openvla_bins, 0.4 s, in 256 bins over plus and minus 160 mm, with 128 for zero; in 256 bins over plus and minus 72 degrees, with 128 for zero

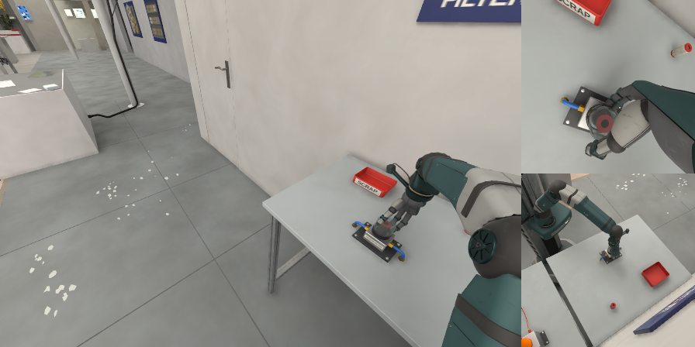R 413 168 665, -57 76 32, 75 32 58, 77, tips 15 1 124, 21 93 125, 4 93 125. Base. Camera 626, 0 -80 -61

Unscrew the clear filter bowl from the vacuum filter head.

128 129 126 128 197 180 205 128 128 128 128 128 128 128 128 128 128 128 128
